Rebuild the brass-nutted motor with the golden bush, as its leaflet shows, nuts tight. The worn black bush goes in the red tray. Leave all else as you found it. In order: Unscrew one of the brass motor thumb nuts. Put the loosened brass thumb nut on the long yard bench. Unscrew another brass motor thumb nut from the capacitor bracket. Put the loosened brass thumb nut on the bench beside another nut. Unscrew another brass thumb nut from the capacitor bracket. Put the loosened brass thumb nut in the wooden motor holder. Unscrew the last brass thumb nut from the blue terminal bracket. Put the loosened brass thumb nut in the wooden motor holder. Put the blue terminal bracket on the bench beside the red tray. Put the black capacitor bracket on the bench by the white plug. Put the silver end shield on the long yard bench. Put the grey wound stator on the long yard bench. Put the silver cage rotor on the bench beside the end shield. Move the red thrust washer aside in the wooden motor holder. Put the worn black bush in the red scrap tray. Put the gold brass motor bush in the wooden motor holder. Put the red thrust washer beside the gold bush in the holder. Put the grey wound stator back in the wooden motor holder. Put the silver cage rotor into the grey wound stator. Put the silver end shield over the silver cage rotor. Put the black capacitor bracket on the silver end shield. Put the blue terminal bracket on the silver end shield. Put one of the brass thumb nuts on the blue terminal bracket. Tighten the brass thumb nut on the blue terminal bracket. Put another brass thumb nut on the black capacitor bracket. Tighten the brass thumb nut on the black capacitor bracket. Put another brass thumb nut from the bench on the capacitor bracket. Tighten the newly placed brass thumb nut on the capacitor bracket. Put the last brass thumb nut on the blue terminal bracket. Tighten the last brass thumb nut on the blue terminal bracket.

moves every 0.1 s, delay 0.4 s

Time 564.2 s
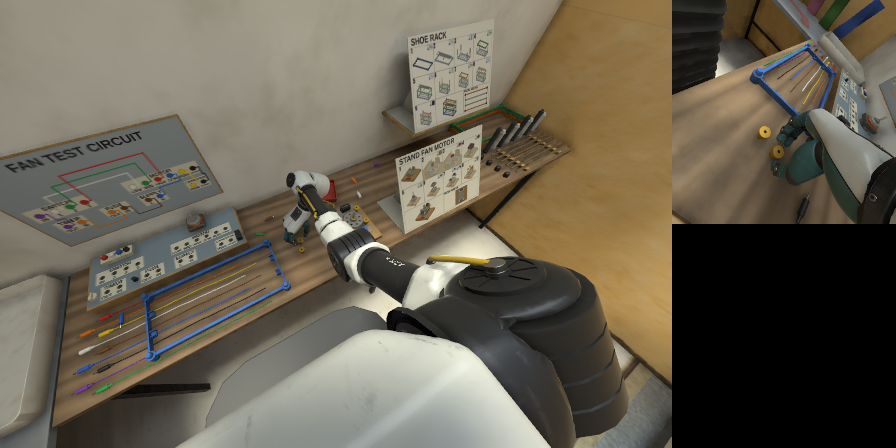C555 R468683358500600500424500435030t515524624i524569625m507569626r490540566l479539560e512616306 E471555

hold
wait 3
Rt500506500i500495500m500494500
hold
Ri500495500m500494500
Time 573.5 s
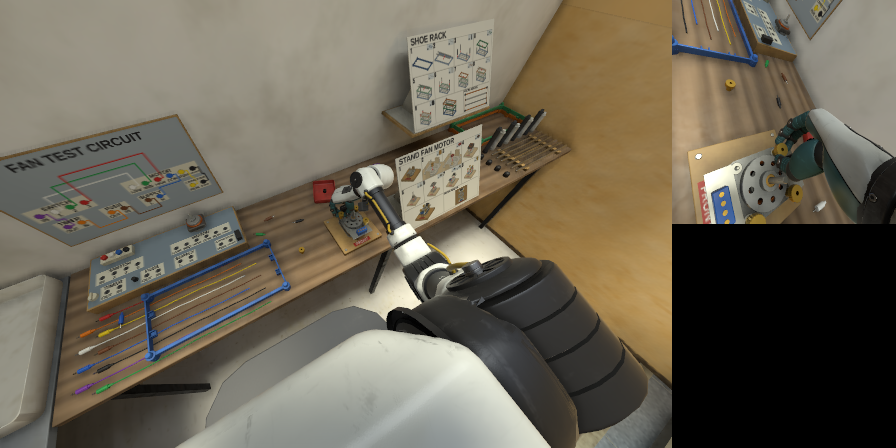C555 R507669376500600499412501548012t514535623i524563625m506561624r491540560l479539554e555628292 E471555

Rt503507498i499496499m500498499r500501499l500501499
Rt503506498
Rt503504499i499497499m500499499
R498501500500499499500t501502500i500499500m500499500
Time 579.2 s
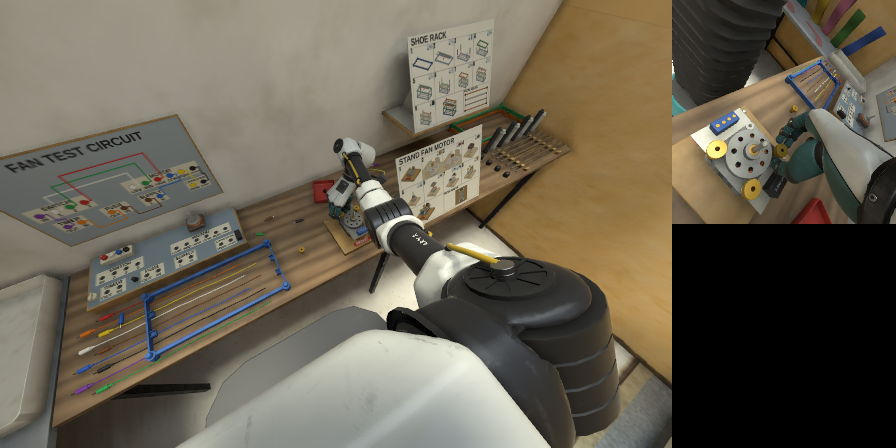C555 R507669376500600500432500426023t515528624i524566625m506566625r490540565l478539558e531607321 E471555

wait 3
Rt500504499i499498499m500498499
R500501499500504500500t502517495i498492498m500492497r500501499l500500498
R500501499500519500500t501508498i499497499m500496498r500501500l500500499
R500501498500536500500t502523491i499489497m499490496r500501498l500500498
R500500498500546500500t505536481i498481493m499483492r500500497l500500497
R500500498500552500500t507543474i497477490m499479489
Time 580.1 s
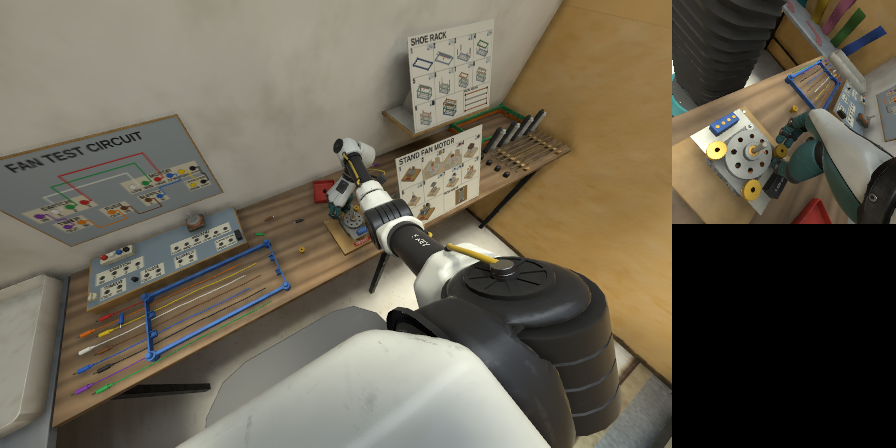C555 R507669376500600500432500427020t515530624i524565625m506565625r490540566l479539560e532608320 E471555

R499500498501556500500t508541475r500500497
R498500497501559500500t508539477i494480491m499479490r500500497l501501498
R497500497501559501500t507532483i492485494m501483493l501501498
R497500498501558501500t507526489i493488496m499486495r499500497l501501498
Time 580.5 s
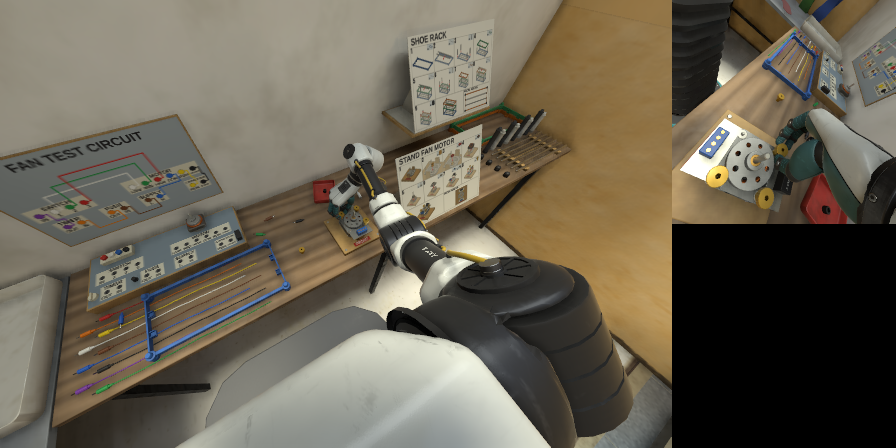C555 R507669376501600500409501459011t514535622i524561624m506562624r490541564l479539557e543617312 E471555

R498501498501557500500t507519493i496491497m497489496l500500498
R498500499501543500500t506512497i497494498m499494498r500501497l500500498
R498500500501522500500t504507498i498495498m501497498l500500498
Rt503504499i498497499m501498499r500501498l500501499
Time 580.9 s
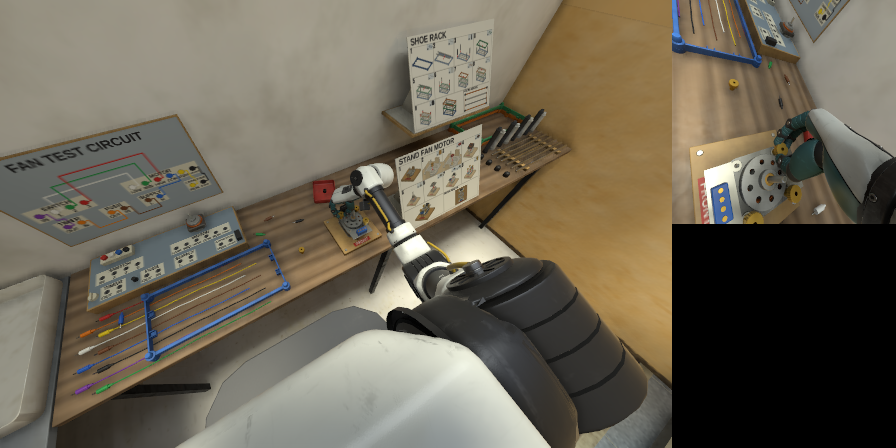C555 R507669376501600500406501535010t513536622i526560624m509562624r491540560l479540554e555627295 E471555

Rt502502499i499497499m501499500r499501499
Rt502505499i498496499
Rt502508498i498495498m500497499r500501500
R499501499t502511497i498493498m500496498r500501500
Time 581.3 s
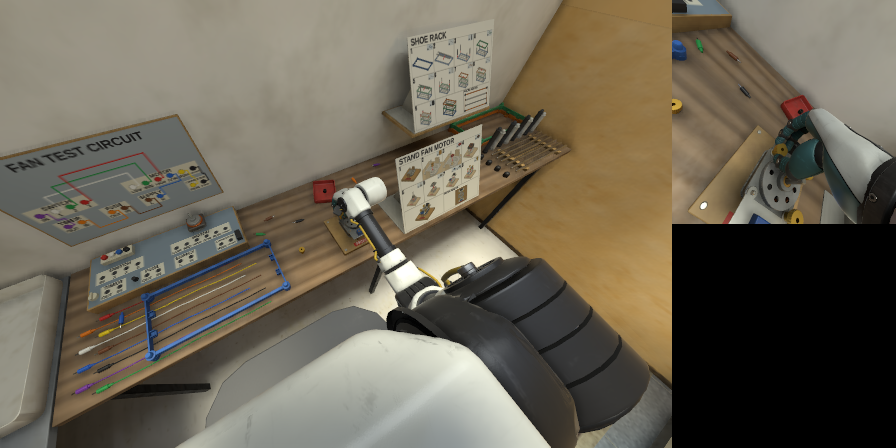C555 R507669376500600500441500581012t516535624i524562625m505561624r490541557l479540552e550633283 E471555

R499501499500501500500l500501500
R499501500
Rr500501499
Ri499494498
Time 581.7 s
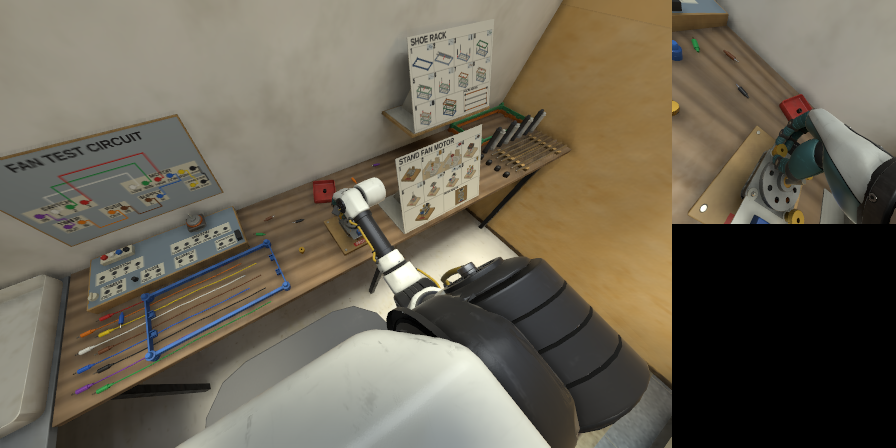C555 R507669376500600500441500581013t516534624i523562625m506561625r490542556l478541551e550633283 E471555

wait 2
R499501499500499500500t501507498i499496499m500498499
R499501499500495500500t500502500i500499500m500499500
R499501500500478499500t500499500i500501500m500501500
R499501500500458499500t500497500i500503500m500503500
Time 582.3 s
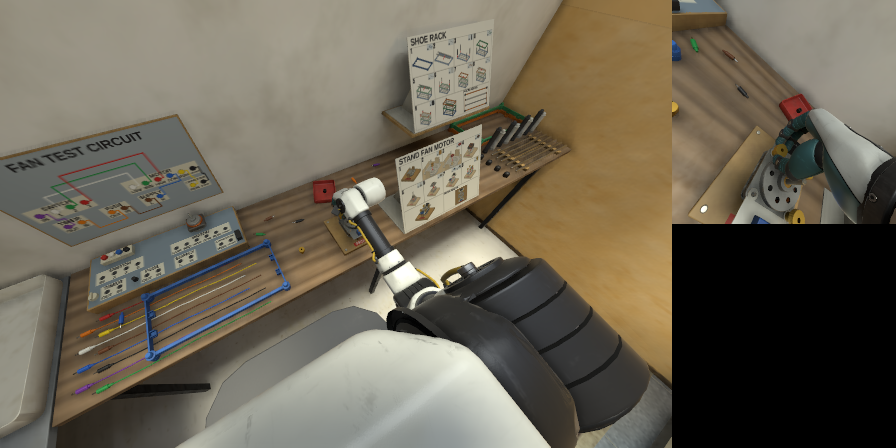C555 R507669376500600500442500581013t516534624i524562625m506561624r490543556l478542551e550633283 E471555

R499501500500447500500
R500501500499443501500
R500500500499442501500
R499499501500442501500
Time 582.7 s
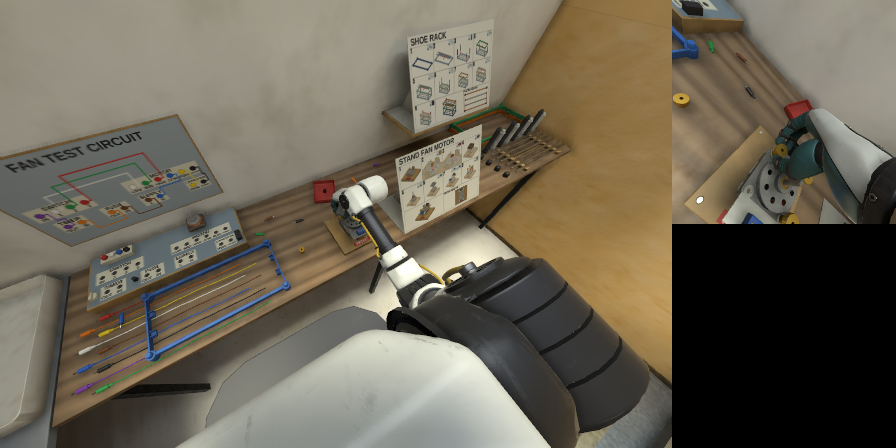C555 R507669376501600500427500569015t516532624i524563625m505562624r490543556l478542551e552632285 E471555

R499499500500443501500t500498500r500498502l500499502
R498499500499447501500
R499500500499451500500m501501500r500499504l500499502
R499500499499463499500t499499500i500501500r500499503l501498503
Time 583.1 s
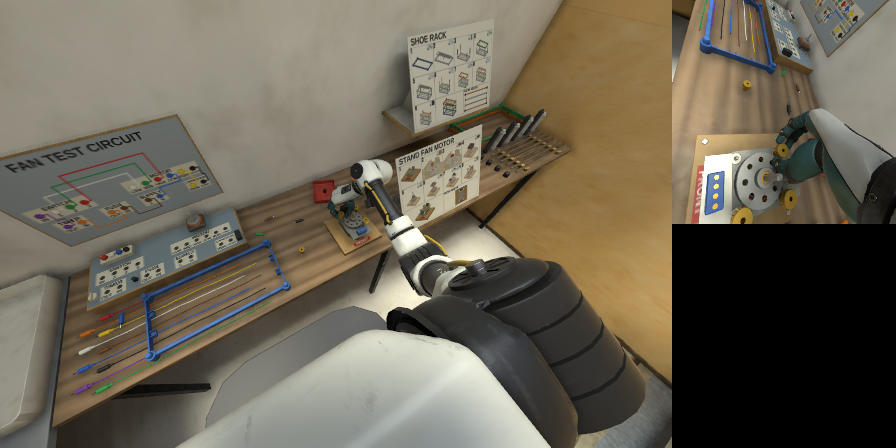C555 R507669376501600500400501498019t516530624i524565625m505564624r490543556l478542551e553624301 E471555

R499499498500480499500t499499500m501501501l501498503
Rm500501501r500500502l501499503
Rr500500502l501499503
Rr500500502l500500502
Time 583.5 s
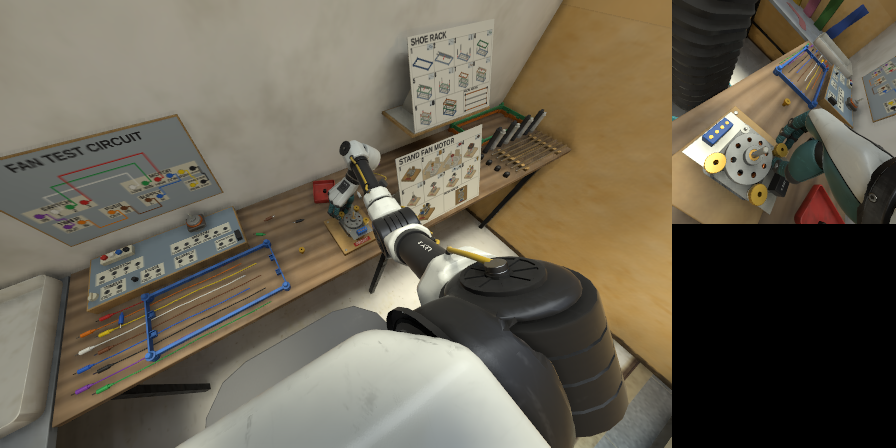C555 R507669376499600500425499434021t516529624i524565625m506565624r490541559l478541553e537612317 E471555

Rt500504500i500496500m500496500r500499504l500500503
R499501499500501500500
R500501499500504500500i500496500
R500501499500519500500t501511497i499495499m500494498l501500499
